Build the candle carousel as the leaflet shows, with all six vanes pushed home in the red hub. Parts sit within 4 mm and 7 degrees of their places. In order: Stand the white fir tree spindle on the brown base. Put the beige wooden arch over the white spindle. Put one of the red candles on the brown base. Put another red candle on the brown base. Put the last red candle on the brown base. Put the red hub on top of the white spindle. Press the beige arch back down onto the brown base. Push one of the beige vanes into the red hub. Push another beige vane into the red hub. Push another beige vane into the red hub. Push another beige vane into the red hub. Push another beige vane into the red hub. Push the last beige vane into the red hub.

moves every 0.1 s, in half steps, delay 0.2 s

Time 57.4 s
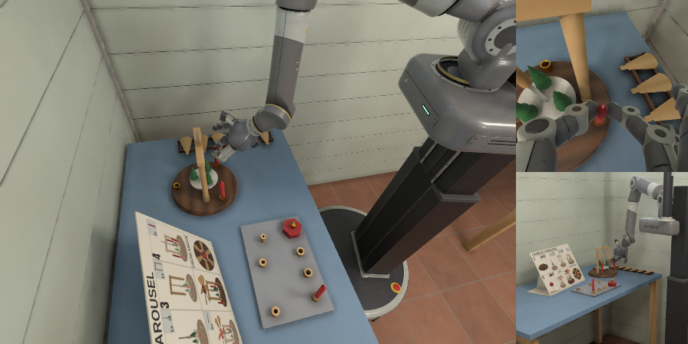C549 R474666417431571511513497599006t500484675i530597676m500513678r470594676e534518419

Rt500498500i500501500m500501500
Rt500497500m500502500
Rt500496500m500503500
Rt500492500i500511494m500509499r500513494
Ri500519488r500517491
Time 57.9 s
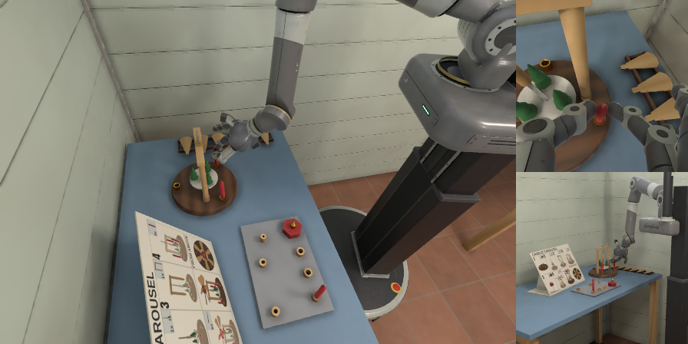C549 R474666417431571511513497599013t500480675i530597676m500516678r470594676e534519419

Rt500496500i500520487m500506500r500517490
Ri500513490r500516489
Ri500510492r500514490
Rt500499500i500507494r500510492
hold
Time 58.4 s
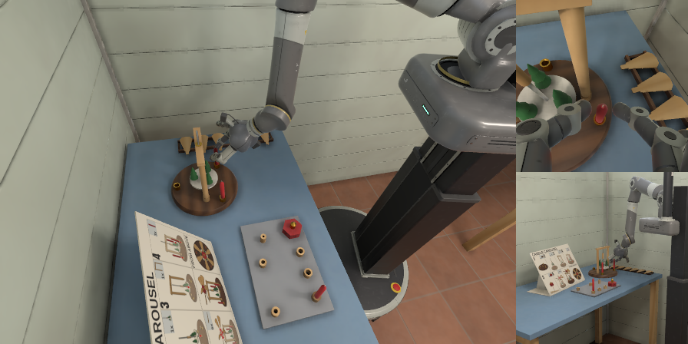C549 R474666417431571512513497599027t500474675i530618662m500525678r470617664e534519419

Rr500503498
Rr500504497
R501500502r500502498
R513488500r500501499
R527472495
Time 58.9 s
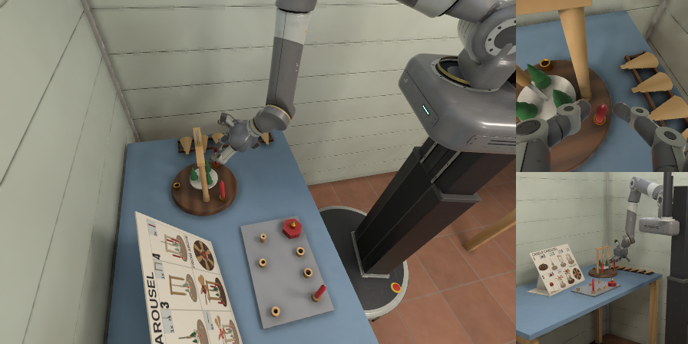C549 R475666417431571511513497599028t500473675i530624657m500525678r470625657e534519419

R542458488500496500500r500502498
R554450481500494500500e517448496
R564450468502486499500
R572456449503476497500r500503497
R572466433502468496500
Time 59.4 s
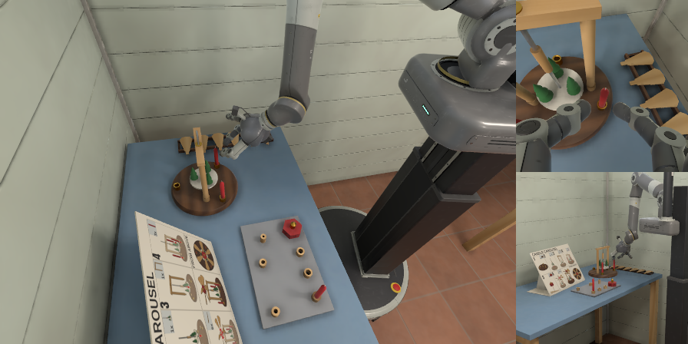C549 R485656414431571509510497599028t500473675i530624657m500525678r470623659e537510419

R568476425500462497500
R562484421500460497500
R561490416502462496500e499488477
R557496412502462496500e493492464
R554500411502462496500
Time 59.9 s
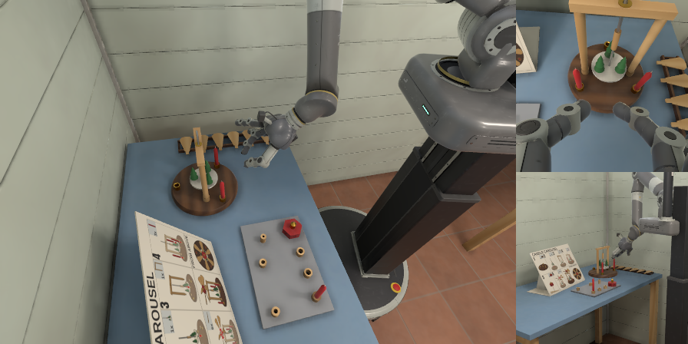C549 R504649394433574489478495597028t500473675i530624657m500525678r470622659e541501417

R552504413501462494500
R552506413501462494500
R555508413502460496500
R554510411502462496500e489506449
R555510413501462494500e491506445
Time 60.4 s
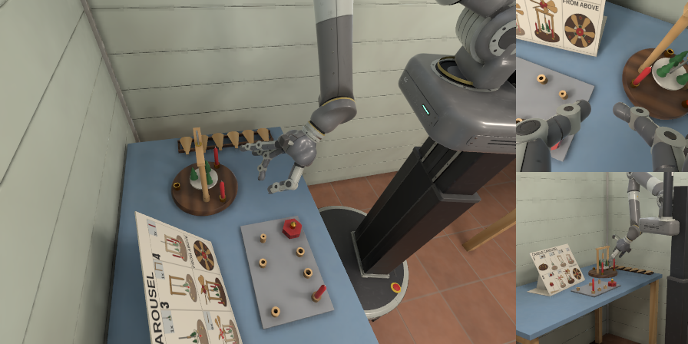C549 R519649370444577468445494583028t500473675i530624657m500525678r470622659e539500407

R556508414501462494500e495506447
R560508419502462496500e497506446
R563508419502462496500e498504442
R566506420502462496500e502502439
R567506424502462496500e504500439
